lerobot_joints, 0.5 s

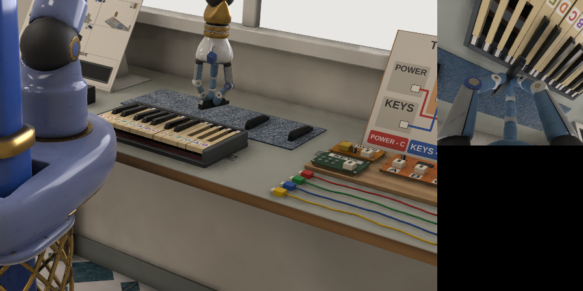R joints -5 36 -42 107 28 52 -125, 445 -199 97, -6 1 -100, 26 97 0, 5, tips 0 -16 146, 4 6 145, -7 5 144. Torso joints 516. Base. Camera -1140 -750 611, 89 29 -35, 33 -94 5
{"j1.pos": -5.3, "j2.pos": 35.8, "j3.pos": -42.0, "j4.pos": 106.5, "j5.pos": 28.3, "j6.pos": 52.3, "j7.pos": -125.4, "grip.pos": 3, "thumb_x.pos": 0.0, "thumb_y.pos": -15.8, "thumb_z.pos": 145.6, "index_x.pos": 3.6, "index_y.pos": 5.5, "index_z.pos": 145.2, "middle_x.pos": -7.0, "middle_y.pos": 5.2, "middle_z.pos": 144.0, "t1.pos": 515.8, "forward.pos": 0.0, "left.pos": 0.0, "turn_left.pos": 0.0}

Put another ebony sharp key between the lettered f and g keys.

{"j1.pos": -5.4, "j2.pos": 29.7, "j3.pos": -45.0, "j4.pos": 118.8, "j5.pos": 24.6, "j6.pos": 47.6, "j7.pos": -130.1, "grip.pos": 11, "thumb_x.pos": 0.0, "thumb_y.pos": 6.0, "thumb_z.pos": 133.0, "index_x.pos": -20.1, "index_y.pos": -11.8, "index_z.pos": 123.3, "middle_x.pos": 15.6, "middle_y.pos": -9.0, "middle_z.pos": 125.9, "t1.pos": 515.2, "forward.pos": 0.0, "left.pos": 0.0, "turn_left.pos": 0.0}
